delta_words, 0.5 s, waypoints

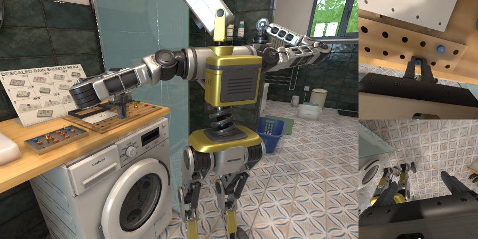R 428 126 1073, 0 100 0, 97 0 25, 110. L -299 335 906, 0 100 0, 56 0 83, 15. Base. Camera 1257, -1 37 93, 100 2 0

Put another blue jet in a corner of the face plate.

R right 0 L left 2 up 21 near 3 close 14 B500500500
